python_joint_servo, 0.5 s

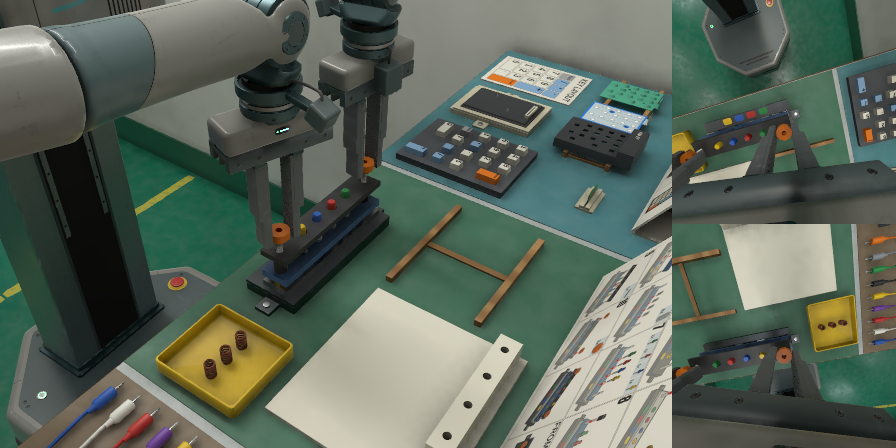R joints 105 30 -99 118 -79 83 -72, 505 -94 110, 0 0 -100, -38 -93 0, 27. L joints 119 25 -117 116 -71 67 70, 513 90 109, 0 0 -100, 19 98 0, 27. Torso joints 597. Base. Camera 904 -568 622, -43 65 -63, 83 56 0
right.servo_j([1.831, 0.521, -1.722, 2.053, -1.383, 1.453, -1.250])
right.gripper.move(0.027)
left.servo_j([2.076, 0.440, -2.046, 2.026, -1.244, 1.171, 1.220])
left.gripper.move(0.027)
torso.move(0.597)
base.move(0.000, 0.000, 0.000)

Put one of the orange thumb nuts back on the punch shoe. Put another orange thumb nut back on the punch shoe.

right.servo_j([1.808, 0.521, -1.734, 2.060, -1.413, 1.440, -1.242])
right.gripper.move(0.000)
left.servo_j([2.037, 0.444, -2.036, 2.032, -1.283, 1.176, 1.041])
left.gripper.move(0.000)
